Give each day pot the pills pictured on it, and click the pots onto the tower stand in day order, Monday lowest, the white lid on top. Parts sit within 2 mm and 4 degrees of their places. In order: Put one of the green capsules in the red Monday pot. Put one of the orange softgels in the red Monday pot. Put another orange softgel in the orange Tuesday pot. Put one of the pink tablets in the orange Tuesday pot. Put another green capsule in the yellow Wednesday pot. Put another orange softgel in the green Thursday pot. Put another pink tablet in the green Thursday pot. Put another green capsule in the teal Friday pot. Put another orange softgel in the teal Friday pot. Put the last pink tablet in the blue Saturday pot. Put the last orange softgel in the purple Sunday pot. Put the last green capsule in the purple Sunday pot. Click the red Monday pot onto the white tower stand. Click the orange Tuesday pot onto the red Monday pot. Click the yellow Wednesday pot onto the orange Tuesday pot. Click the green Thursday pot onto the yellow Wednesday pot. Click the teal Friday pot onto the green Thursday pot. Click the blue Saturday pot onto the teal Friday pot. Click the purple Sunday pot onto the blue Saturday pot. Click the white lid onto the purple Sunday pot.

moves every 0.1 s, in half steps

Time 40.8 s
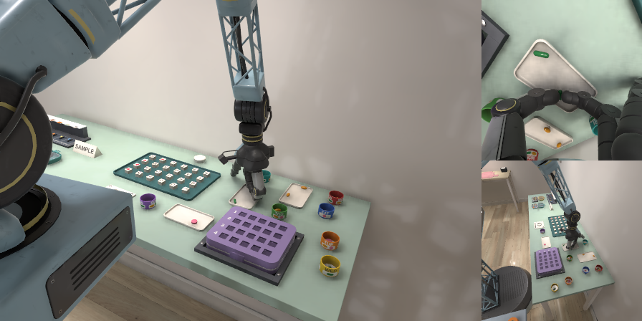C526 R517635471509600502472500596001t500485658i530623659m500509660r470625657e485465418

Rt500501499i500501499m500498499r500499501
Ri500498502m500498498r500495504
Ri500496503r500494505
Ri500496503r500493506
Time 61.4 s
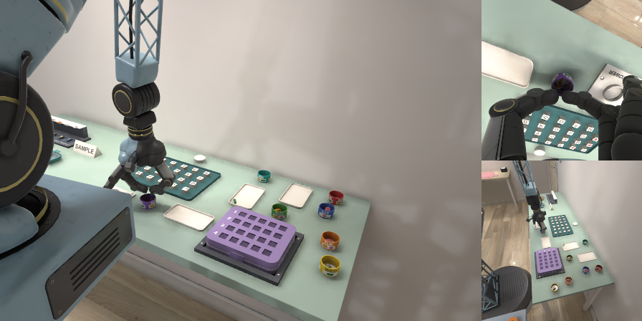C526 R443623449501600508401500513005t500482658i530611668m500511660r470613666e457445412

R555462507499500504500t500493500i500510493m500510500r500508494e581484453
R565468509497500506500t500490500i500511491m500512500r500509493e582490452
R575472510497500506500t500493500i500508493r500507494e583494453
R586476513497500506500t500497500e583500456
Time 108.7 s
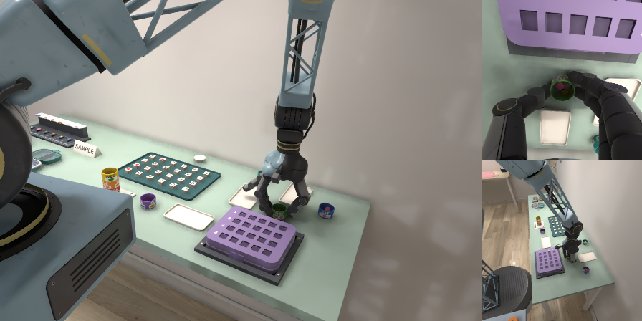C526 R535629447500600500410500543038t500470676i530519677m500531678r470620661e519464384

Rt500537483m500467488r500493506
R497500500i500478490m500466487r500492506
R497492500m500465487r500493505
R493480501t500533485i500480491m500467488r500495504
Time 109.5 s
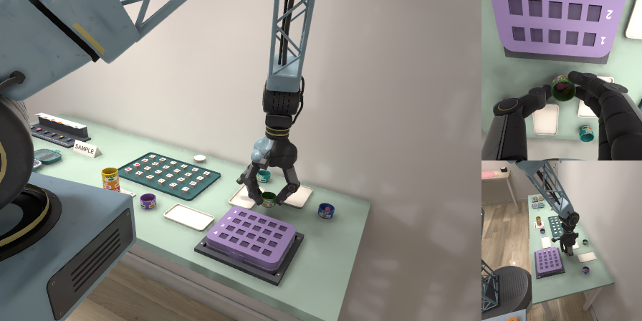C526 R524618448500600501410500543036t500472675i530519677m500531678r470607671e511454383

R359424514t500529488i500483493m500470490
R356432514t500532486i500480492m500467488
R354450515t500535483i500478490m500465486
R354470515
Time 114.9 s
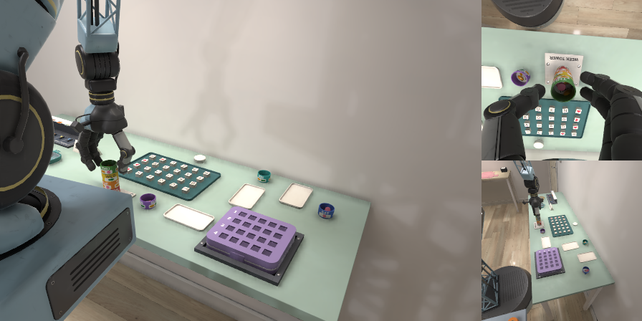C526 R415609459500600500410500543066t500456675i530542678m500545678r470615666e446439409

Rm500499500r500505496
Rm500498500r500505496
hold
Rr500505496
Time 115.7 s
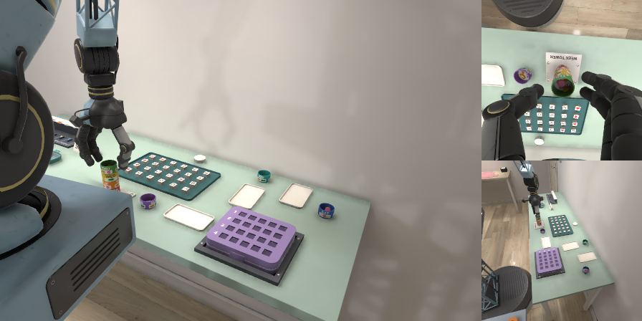C526 R415605459500600500410500543066t500455676i530543678m500544678r470621661e447437406

R514454506r500503497
R544468516
R576488526500500500500
R610498537501500499500r500503497e571512494
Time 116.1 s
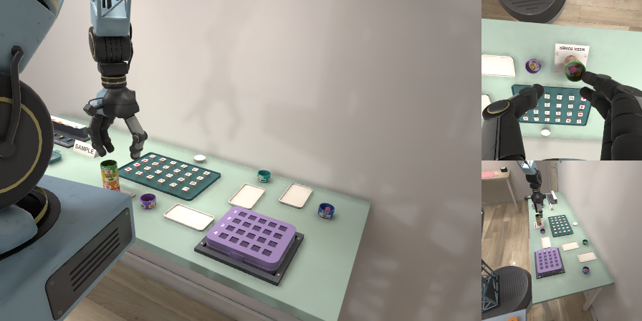C526 R425599462500600500409500543066t500455676i530543678m500544678r470619662e453435401

R629502544r500503497e579516494
R639500545503500500500r500503497
R640502547r500506494
R640500547503500497500r500507494
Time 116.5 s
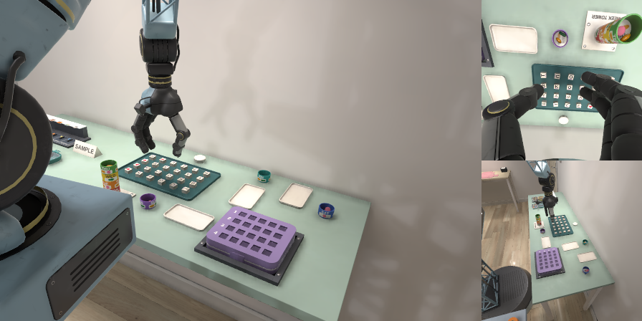C526 R453599472500600502409500542066t500455676i530543678m500544678r470618663e469439400

R637500547503500497500
R637500547r500503497
R639502545504502499500r500503497
R640504547
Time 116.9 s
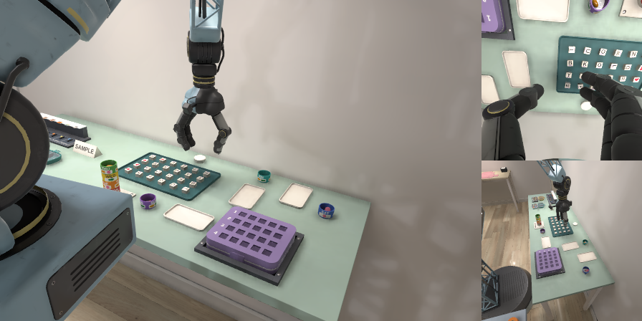C526 R481599482501600503410499543066t500455676i530543678m500544678r470621661e484445399

R637510547503500497500r500505496
R637532547503500497500
R637558547503500497500
R631580544503500497500r500501499
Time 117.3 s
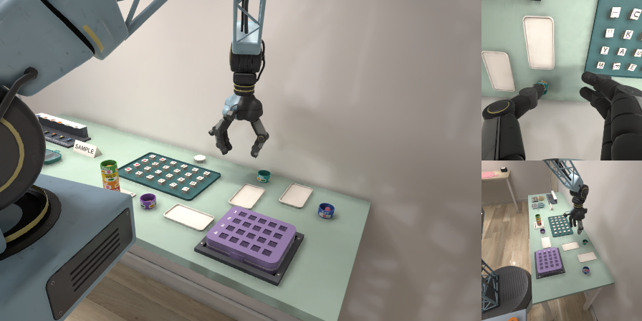C526 R509607491502600504410500543066t500455676i530543678m500544678r470625657e498457402

R620586541e566598527
R590572531503500497500
R558550521
R525524511
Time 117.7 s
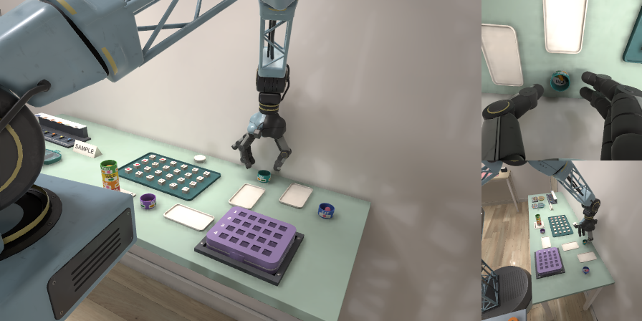C526 R526620497502600505410500543066t500455676i530543678m500544678r470625657e509475406

R507506504503500497500
R500500500
hold
hold
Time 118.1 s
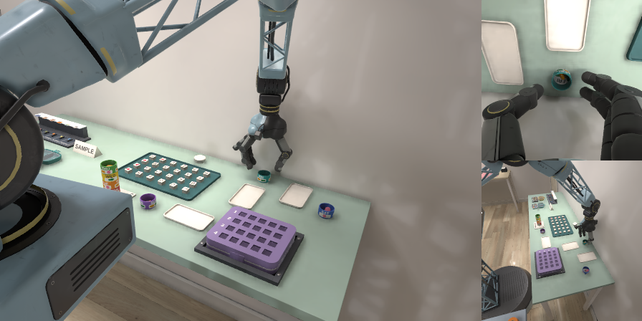C526 R527620497503600506410500543066t500455676i530543678m500544678r470625657e509475407

hold
R500514500t500503500i500497500m500497500
R500528500t500507500i500493500m500493500
R500540500t500510500i500490500m500490500
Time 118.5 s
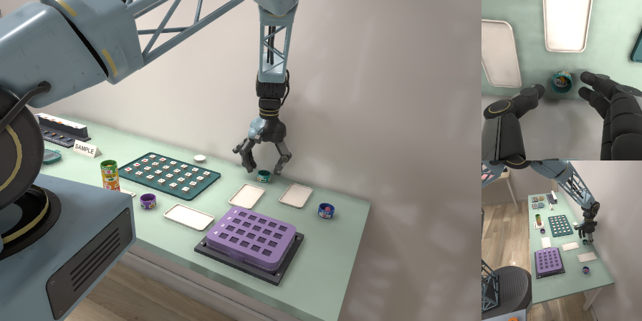C526 R527623497503600506410500543062t500457676i530541678m500542678r470625657e510477408

R500538500t500512500i500489500m500489500
R497528500t500512500i500488500m500488500
R499518501t500512500i500488500m500488500
R500506500t500508500i500489500m500493500
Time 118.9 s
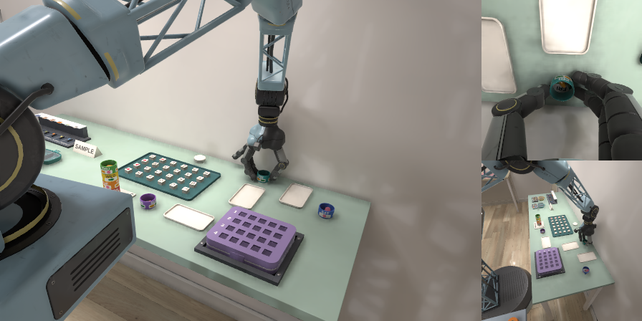C526 R527629497503600506410500543039t500468676i530526678m500531679r470625657e510481410

Rt500498500i500489500m500501500
Rt500508498i500497499m500493498r500499501
Rt500522492i500489495m500481494r500495504
Rt500535485i500481491m500470490r500493506
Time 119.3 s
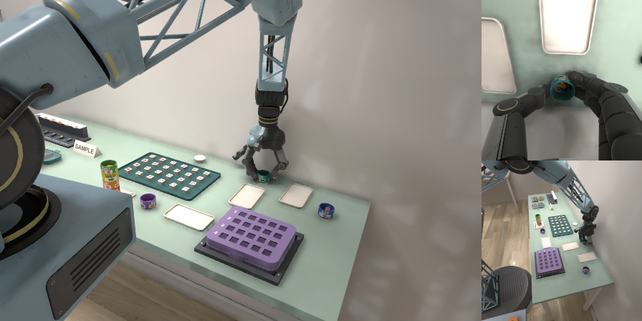C526 R527629497503600506410500543037t500471676i530519677m500531678r470622659e510481410

Rt500537483i500478490m500467488r500493506
Rt500532486i500481492m500469489r500492506
R497496500t500526490i500486494m500473491r500492506
R493490499t500525491i500486495r500492506
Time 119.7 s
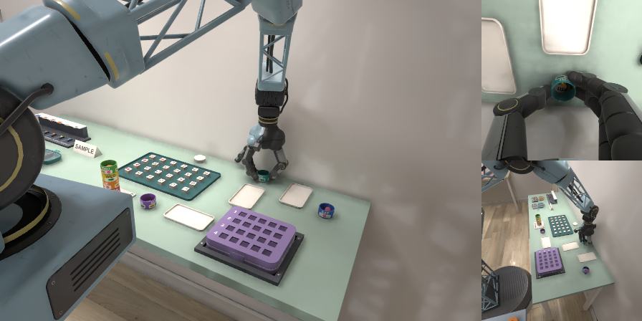C526 R526629497503600506410500543036t500472675i530519676m500531678r470613666e510481410

R475478491r500492505
R448466482r500492505
R411454470r500493504
R384444460t500526490r500493504
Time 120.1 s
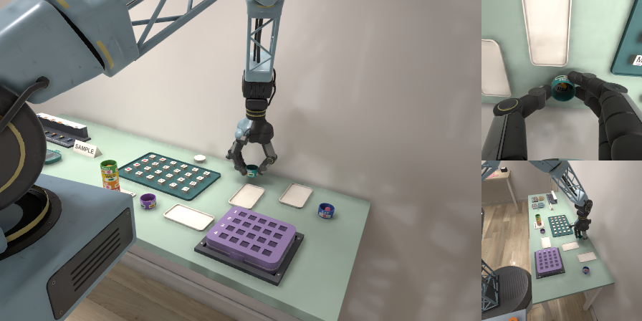C526 R514622493503600506410500543036t500472675i530519676m500531678r470604672e505472408

R369440456r500494503
R363440453t500529488i500484493m500470490r500495503
R363440453t500532486i500481492m500468488r500496502
R363440453t500536483i500478490m500465486r500497501
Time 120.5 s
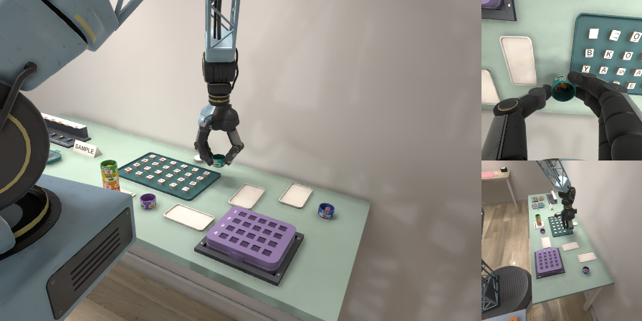C526 R486609483504600507410501543036t500472675i530518676m500531678r470598675e488453405

R364440455i500479491m500465487
R364446455r500498500e429438472
R364454455t500535484r500498501
R363464453499500501500
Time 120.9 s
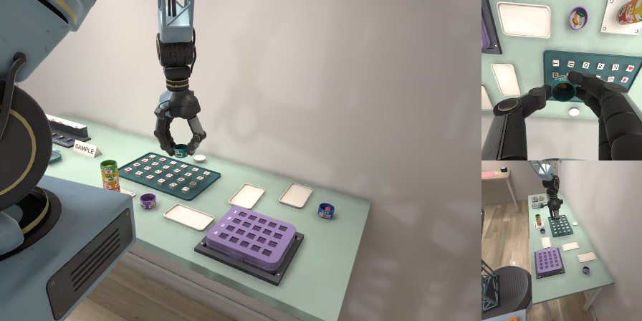C526 R459599474504600507410501543036t500472675i530518676m500531678r470595676e472440400

R361476455t500533486i500480492m500466488r500498501
R364488455t500530488i500483493m500469489
R366496456
R369498456t500533485i500480492m500466487
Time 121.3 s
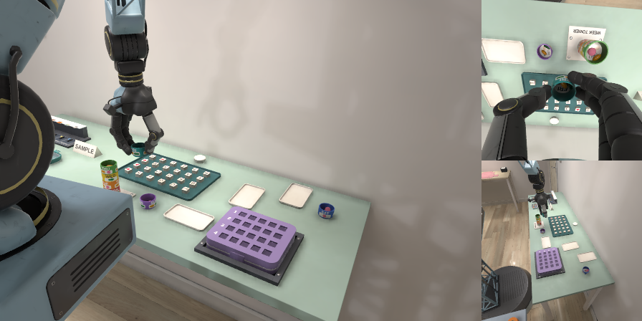C526 R431597464504600506410501543036t500472675i530518676m500531678r470594677e455433398

R384502460t500530487i500483493m500468488
R408504467t500533485i500480492m500465487
R445510482t500535484i500479491m500464486
R473516490t500530487i500483493m500468488r500499500
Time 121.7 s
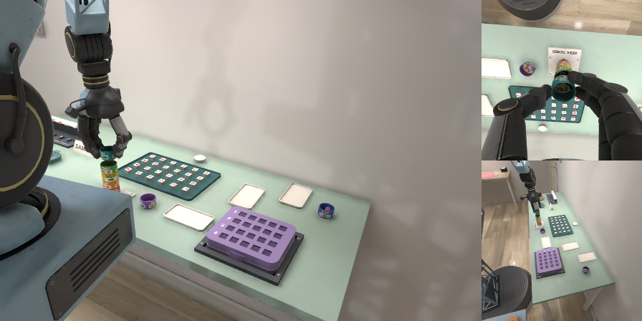C526 R415598459504600506410501543036t500472675i530518676m500531678r470594677e443431399

R493518499t500526490i500486495m500471490
R500514500t500525491i500487496m500472491
R501514501501500501500r500501500
R500516500
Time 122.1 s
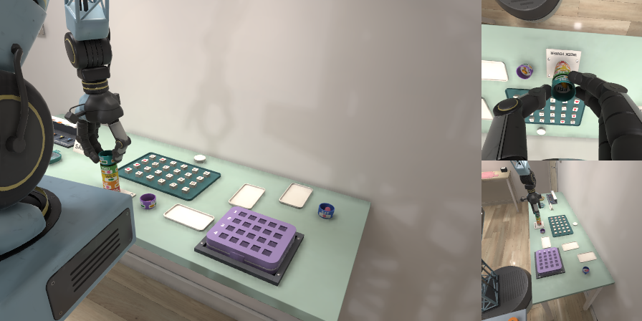C526 R414601459503600506410500543036t500472675i530519677m500531678r470593677e442433401

R500512500
hold
R500502500t500527489i500486494m500471490r500501500
Rt500531487i500483493m500468488
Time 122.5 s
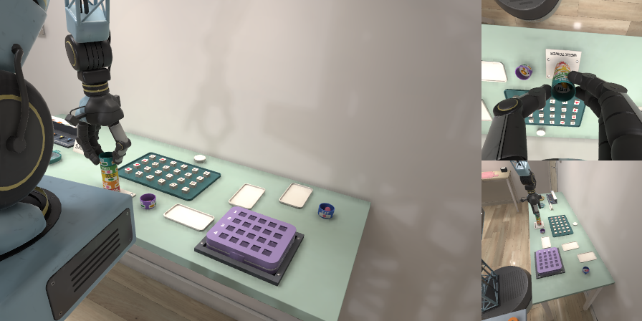C526 R414602459503600506410500543036t500472675i530518677m500531678r470594677e442434402

Rt500536484i500479491m500464486
R500508500
R500512500
R500516500
R500520500
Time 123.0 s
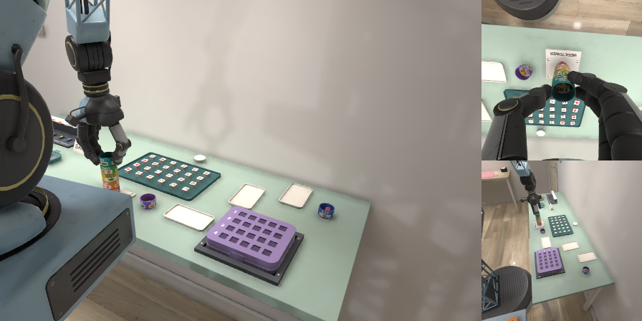C526 R414602459503600507410500543036t500472675i530518676m500531678r470595677e442434402

R500524500t500536483i500478490m500467488
R500524500
hold
hold
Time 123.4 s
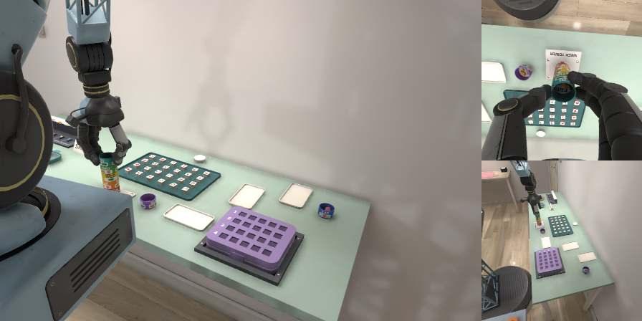C526 R414603458503600507410499543036t500472675i530518676m500531678r470595677e442434403

R500514500
R500506500
R500502500
R500498500
hold
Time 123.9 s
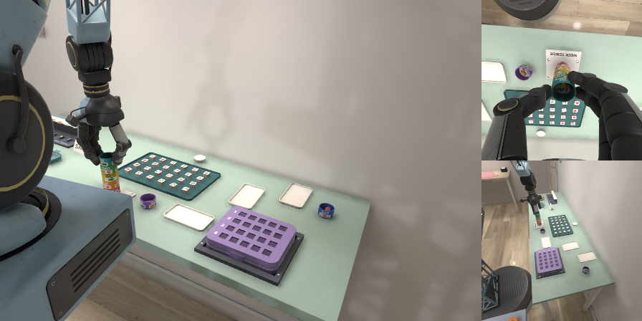C526 R415603458503600507410499543036t500472675i530518676m500531678r470595677e442434402

Rt500533485i500480491m500468489r500499500
Rt500528488i500484493m500472491r500498500
Rt500525491i500486495m500475493
hold
R500498500t500526490r500501500
hold
R500498500
hold
Rt500528489i500484494m500473492
Rt500531486i500482492m500470490
Rt500525490i500485494m500476493
Rt500509497i500495498m500492498
R500500500t500499500i500501500m500501500
hold
Rt500499500i500501500m500501500
Ri500501500
R500498500t500498500i500503500m500503500
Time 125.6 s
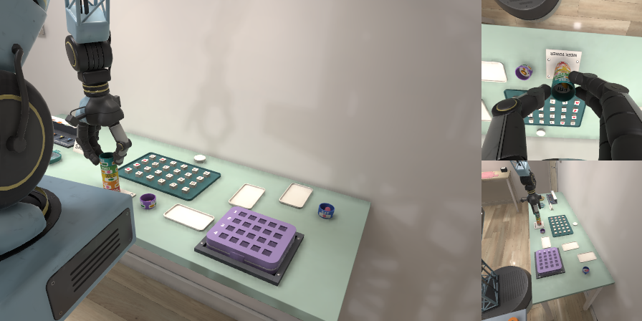C526 R414602458503600507410500543041t500469676i530520676m500534679r470594677e441434402

R500484500t500493500i500511501m500506500r500510495
R499468501t500488500i500520501m500509500r500517491
R503454500t500486500i500520501m500510500r500521487
R513450499t500490500m500508499r500516489
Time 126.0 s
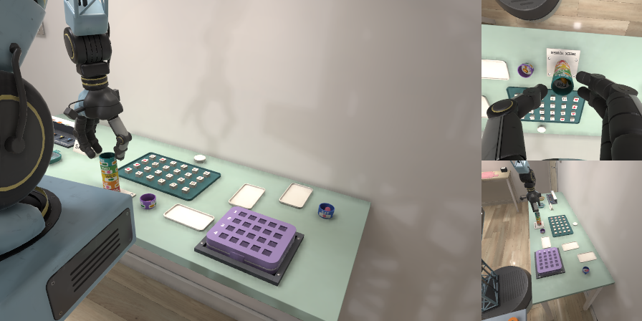C526 R414597459503600507410500543059t500460676i530537678m500542679r470609669e443431398

R540466497m500504499r500515489
R571484497m500500499
R606498496497500500500m500498500r500506495
R627500494r500502498
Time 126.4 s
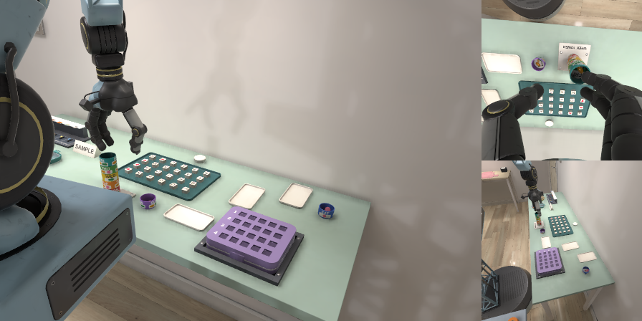C526 R424592458503600507410500543067t500455676i530543678m500545678r470623658e451428392

R639500492499500501500r500501499
R641500492499500501500r500504496
R641500492497500500500e586510473
R640500493497500500500e583512473
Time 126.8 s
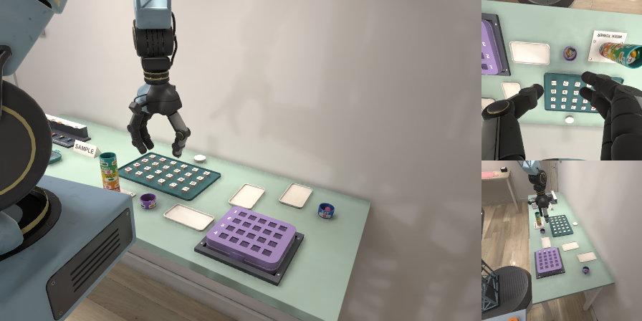C526 R456592457502600505409500542066t500454676i530543678m500544678r470622659e467429387

R640500493r500504496
R640500493r500503497
R640500493497500500500
R640502493
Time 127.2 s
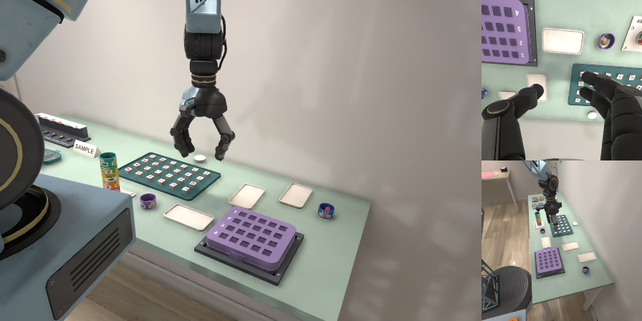C526 R484592455501600504409500542066t500454676i530543678m500544678r470621660e483432381

R641502494
R640500493499502499500r500503497
R640500493
R640506493499500499500
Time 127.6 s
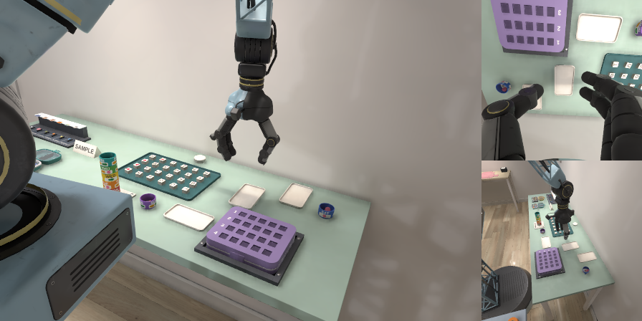C526 R509592454501600502410500543066t500454676i530543678m500544678r470621661e497437376

R640522493r500503497
R640542493497500500500
R639568494
R639586494r500503497e589594507
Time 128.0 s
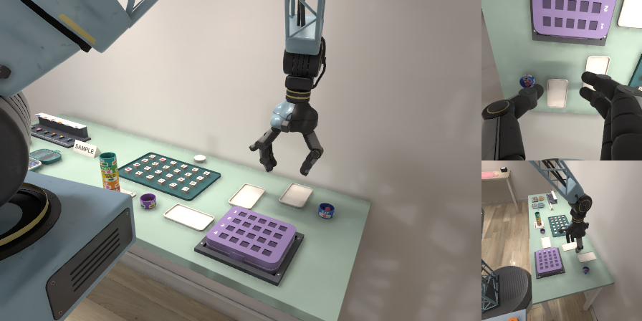C526 R541600453500600501410500543066t500454676i530543678m500544678r470619662e513450375

R632594493
R623588493499500499500r500503497
R589568496r500503497
R557544500r500503497
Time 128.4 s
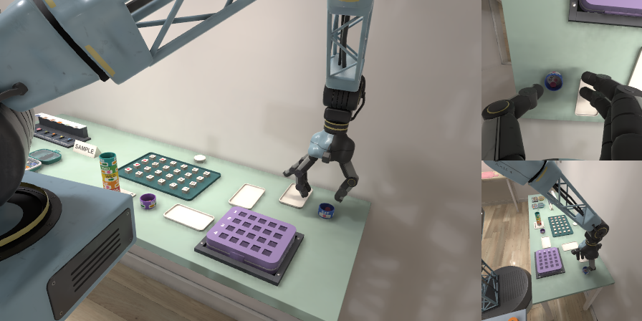C526 R566618452499600499410499543066t500454676i530543678m500544678r470617664e528469376

R525520500
Rr500505496
Rr500506495
hold
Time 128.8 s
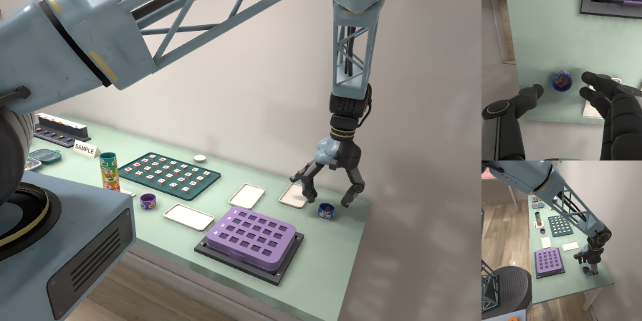C526 R569620451500600500410500543066t500454676i530543678m500544678r470617664e530472376

Rr500505496
Rr500505496
R499500501
Rr500504496
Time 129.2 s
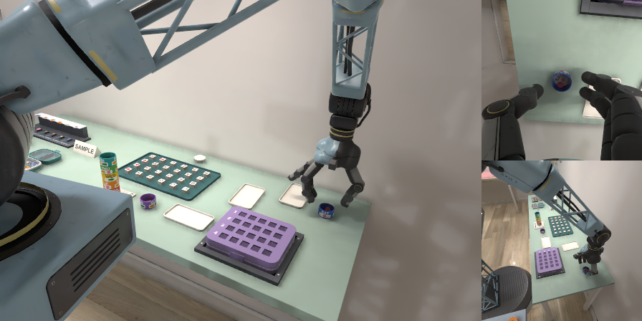C526 R569620452500600500410500543066t500454676i530543678m500544678r470621660e529472377

R499500501r500503497
hold
hold
R500514500t500503500i500497500m500497500
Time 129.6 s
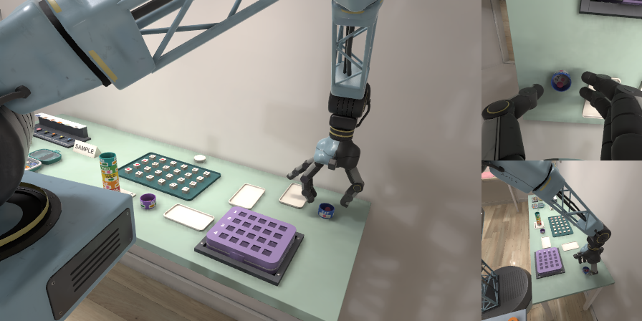C526 R569620452500600500410500543066t500454676i530543678m500544678r470624657e529472377

R500528500t500507500i500493500m500493500
R500540500t500510500i500490500m500490500
R501540501t500512500i500489500m500489500
R501530499t500512500i500488500m500488500
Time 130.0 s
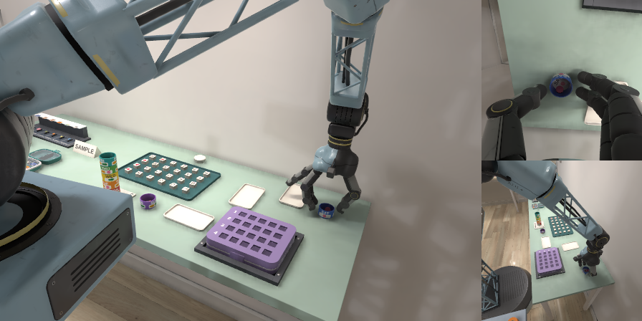C526 R569627452500600500410500543049t500462676i530534678m500535678r470625657e531476379

R501518499t500512500i500488500m500488500
Rt500512500i500489500m500488500
R499502499t500498500i500489500m500501500
Rt500507498i500497499m500493498r500499501
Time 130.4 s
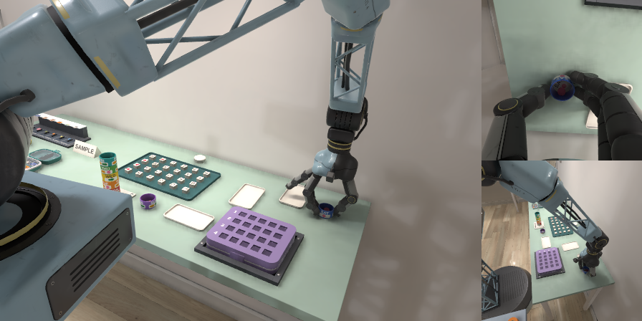C526 R569629452500600500410500543039t500469677i530521678m500530679r470625657e531477379

Rt500522492i500489495m500481493r500494505
Rt500536484i500481490m500471489r500493506
Rt500537483i500478490m500468488r500492506
R500500500t500537483m500466487r500492506
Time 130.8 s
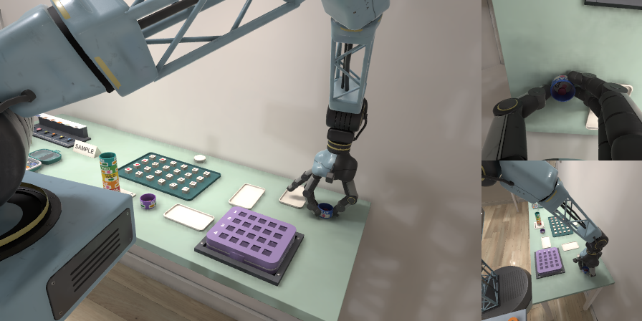C526 R569629452500600500410500543036t500471675i530518676m500530678r470618662e531477379

R500496500t500533486i500481493m500468489r500492506
R494490500t500528489i500485494m500472490r500492505
R476480501t500526490i500487495m500474491r500492505
R449468503m500473491r500492505
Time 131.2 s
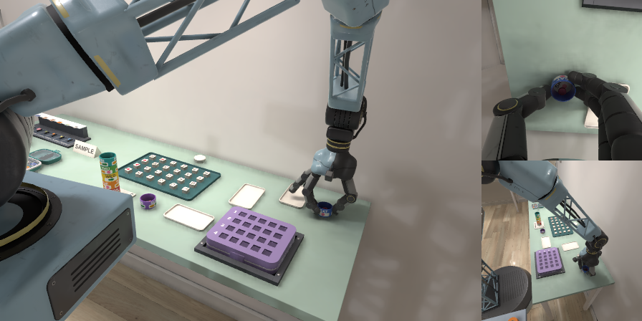C526 R567628452500600500410500543036t500472675i530519676m500531679r470608669e530475379

R412456506r500492505
R384448506r500492505
R367444508r500492504
R363442507t500529488i500484493m500470489
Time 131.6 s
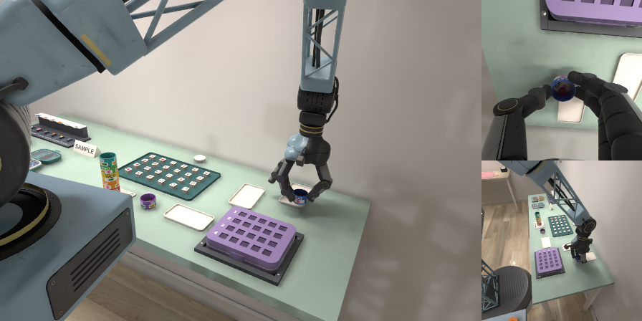C526 R546618453501600500410501543036t500471675i530519676m500531679r470599674e519461381

R361442508t500533486i500481492m500467488
R361442506t500536484i500478491m500465486r500497501
R360442507500500503500
R360442507e429440497
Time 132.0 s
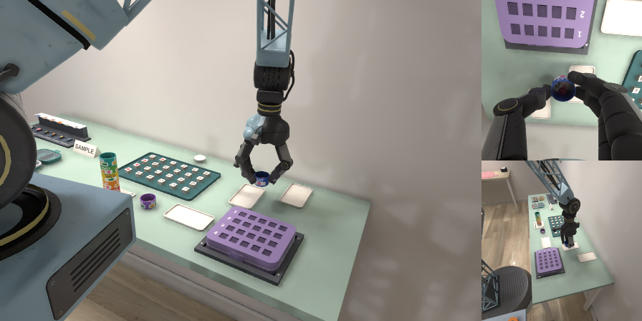C526 R518606454501600500410501543036t500472675i530518676m500531679r470595676e503446383

R361442508i500479491e429446497
R361446508e425450499
R361452508e425456501
R361462508e429464506
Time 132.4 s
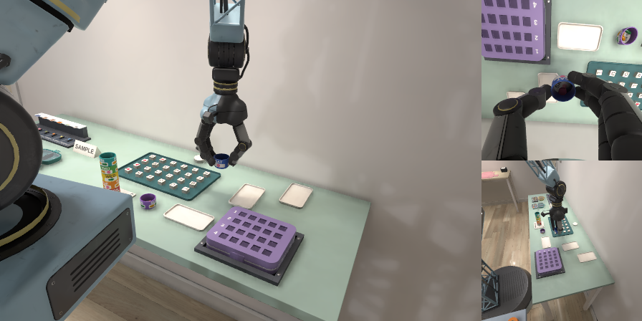C526 R493596455501600500410500543036t500472675i530519676m500531679r470594676e487435383

R361474508e434472513
R361484508
R361492508t500533485i500481492m500466487
R363496507t500534485
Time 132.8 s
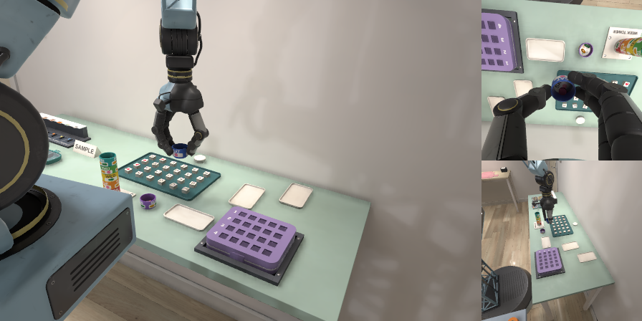C526 R465591457501600500410500543036t500472675i530519676m500531679r470594676e472430386

R363500507t500535484i500479492m500464486
R361500508
R361500508
R368500507
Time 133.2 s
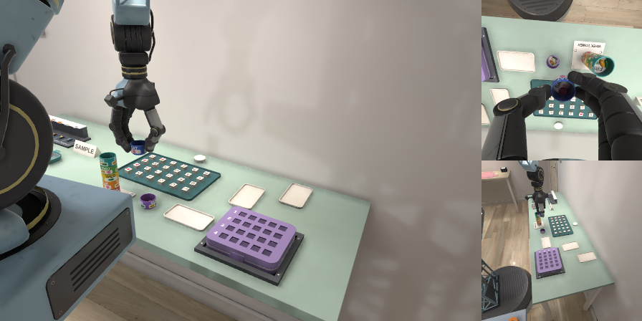C526 R434591458500600500410501543036t500472675i530519677m500531679r470594676e458429393

R387500506
R414502504
R449510503t500532486i500482492m500467487
R477516500t500529488i500485494m500469489r500499501
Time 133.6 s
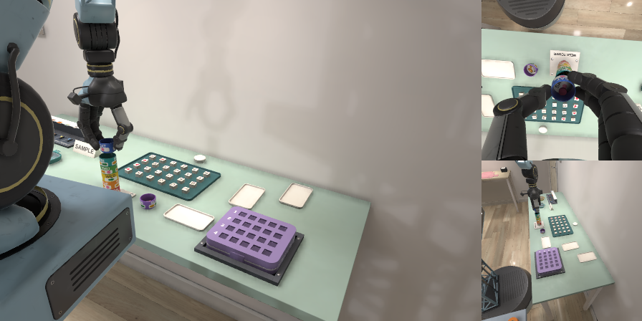C526 R415592459501600500410501543036t500472675i530519677m500531679r470594676e448431397

R494516500t500527490i500486495m500471490
R500512500t500525490i500488495m500472490
R501514499
R501516499
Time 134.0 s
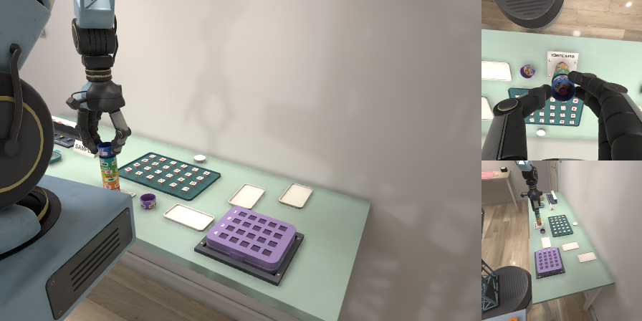C526 R414595459500600500410500543036t500472675i530519677m500531679r470594677e448432399

R500512500
Rr500501499
R500504500t500529488i500485494m500470488
Rt500533486i500482493m500467487
R500504500t500536484i500480492m500464486
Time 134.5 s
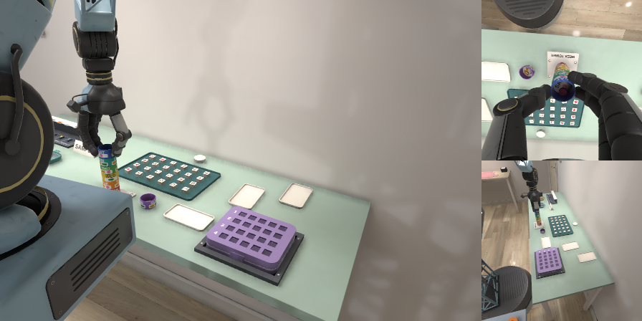C526 R414596459500600500410500543036t500472675i530518676m500530678r470594676e448433400

R500508500
R500514500
R500518500
R500520500t500536483i500478490m500467488
R500524500
